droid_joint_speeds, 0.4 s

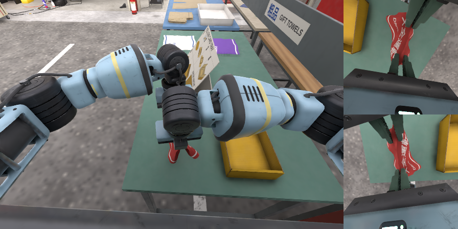R joints 97 15 -87 114 66 -96 88, 402 -2 982, 27 0 -96, 16 -99 4, 4. L joints 97 11 -80 78 -92 95 75, 489 7 982, -14 -7 -99, -16 99 -4, 12. Torso joints 477. Base. Camera 143 4 1396, 66 3 -75, 5 -100 0

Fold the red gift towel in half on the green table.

[0.11, 0.28, 0.05, 0.06, 0.14, 0.03, -0.61, 1.00, 0.05, -0.13, 0.11, -0.26, 0.06, -0.05, 0.24, 0.94, 0.000, 0.000, 0.000, 0.000]
